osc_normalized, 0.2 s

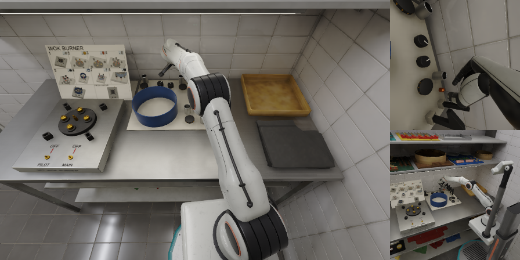R 929 112 99, 21 -52 -83, 93 36 1, 13, tips 21 42 177, 22 90 178, 9 62 106, -14 57 94, -30 55 85. Base. Camera 17 150 711, 60 -6 -80, -10 -100 0

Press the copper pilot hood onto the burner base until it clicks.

[0.062, -0.058, -0.140, -0.087, 0.031, -0.033, 0.80, 0.000, 0.000, 0.000, 0.000, 0.000, 0.000, 0.000, 0.000, 0.000, 0.000, 0.000, 0.000, 0.000, 0.000, 0.000, 0.000, 0.000, 0.000]
